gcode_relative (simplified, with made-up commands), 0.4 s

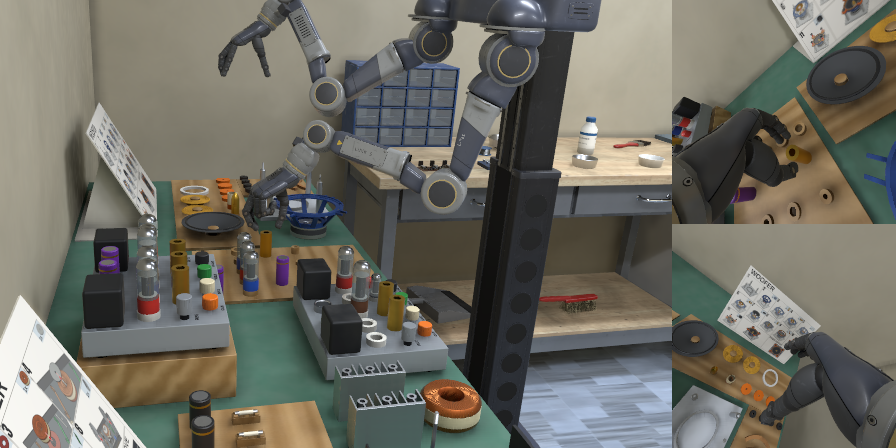R 541 -377 375, 0 0 -100, 100 0 0, 96, tips 15 -12 123, 21 106 124, 4 106 125, -13 107 122, -28 104 102. L 537 19 80, 0 0 -100, -100 0 0, 38, tips 15 -20 124, 24 -73 126, 7 -73 125, -10 -40 66, -22 -39 60. Base. Camera 774 1481 595, -25 -91 -33, -97 25 6

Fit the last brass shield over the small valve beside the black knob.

T2 G91 G1 X-0.9 Y0.8 Z-13.6
